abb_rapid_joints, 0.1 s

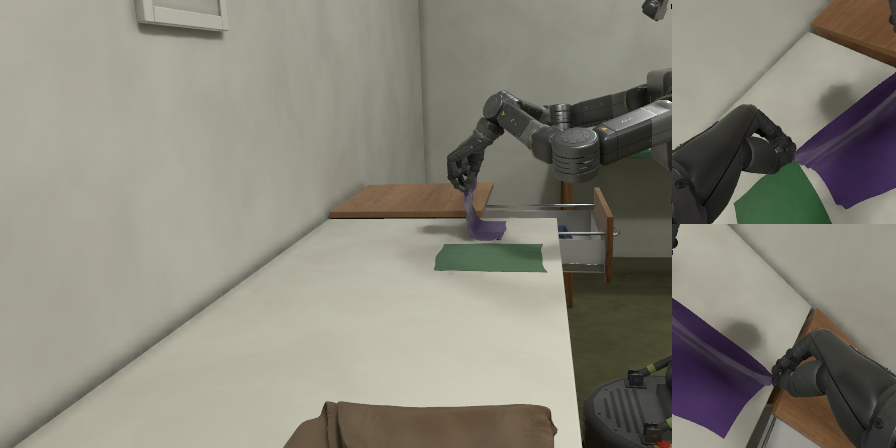R joints 80 30 -69 97 48 -83 55, 574 -92 926, 0 1 -100, 100 10 0, 0, tips 15 40 125, 24 51 126, 7 51 126, -10 43 56, -22 42 51. L joints 76 33 -63 98 47 -85 50, 574 122 927, -1 0 -100, -99 10 1, 0, tips 15 -39 125, 24 -49 125, 6 -49 125, -10 -43 56, -22 -42 51. Torso joints 244. Base. Camera 389 1890 1227, 29 -93 -21, -96 -28 -7
T_ROB_R: MoveAbsJ [79.9,30.3,-69.2,97.2,48.0,-83.0,55.5], vmax, fine, tool0;
T_ROB_R: g_MoveTo 0.0;
T_ROB_R: Set_thumb [15.0,40.1,125.1];
T_ROB_R: Set_index [24.2,50.7,125.8];
T_ROB_R: Set_middle [6.6,51.2,125.8];
T_ROB_R: Set_ring [-10.0,43.2,55.9];
T_ROB_R: Set_little [-22.0,42.2,50.8];
T_ROB_L: MoveAbsJ [75.8,33.0,-63.1,98.3,47.1,-84.6,50.1], vmax, fine, tool0;
T_ROB_L: g_MoveTo 0.0;
T_ROB_L: Set_thumb [14.5,-39.3,125.0];
T_ROB_L: Set_index [23.6,-48.9,125.3];
T_ROB_L: Set_middle [5.7,-49.4,125.2];
T_ROB_L: Set_ring [-10.1,-43.3,55.9];
T_ROB_L: Set_little [-21.8,-41.6,51.1];
Set_torso [243.7];
Set_base [0.0,0.0,0.0];

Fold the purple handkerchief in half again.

T_ROB_R: MoveAbsJ [79.1,29.3,-69.6,93.7,47.0,-80.5,54.0], vmax, fine, tool0;
T_ROB_R: Set_thumb [16.2,55.3,119.7];
T_ROB_R: Set_index [21.8,43.1,123.0];
T_ROB_R: Set_middle [5.8,44.6,122.5];
T_ROB_R: Set_ring [-10.1,43.5,55.8];
T_ROB_R: Set_little [-21.6,42.2,50.8];
T_ROB_L: MoveAbsJ [75.1,31.9,-63.5,94.8,46.0,-82.0,48.6], vmax, fine, tool0;
T_ROB_L: Set_thumb [16.0,-53.9,120.1];
T_ROB_L: Set_index [21.7,-42.9,123.1];
T_ROB_L: Set_middle [5.5,-44.7,123.0];
T_ROB_L: Set_ring [-10.2,-43.6,55.6];
T_ROB_L: Set_little [-21.4,-41.3,51.4];
Set_base [0.1,-0.2,0.0];
